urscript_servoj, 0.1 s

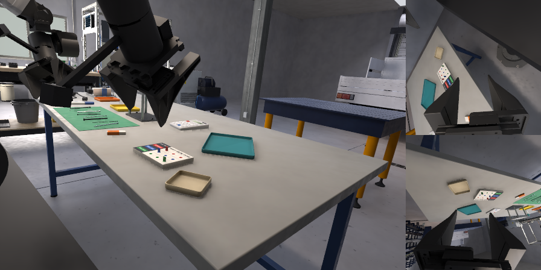R joints 10 -32 137 32 80 8, 313 -220 168, 62 29 -73, -19 96 22, 71. L joints 3 -3 125 56 50 45, 274 155 162, 0 -65 -76, -66 57 -48, 63. Camera 84 -553 241, 73 64 -26, 68 -73 9
servoj([0.1702, -0.5514, 2.3988, 0.5600, 1.3901, 0.1320]) # right
rq_move(14) # right
servoj([0.0494, -0.0579, 2.1778, 0.9825, 0.8676, 0.7893]) # left
rq_move(41) # left

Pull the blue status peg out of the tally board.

servoj([0.1166, -0.4441, 2.3184, 0.5790, 1.2833, 0.1296]) # right
rq_move(24) # right
servoj([0.1419, 0.0084, 2.0755, 0.9551, 0.9543, 0.8153]) # left
rq_move(55) # left
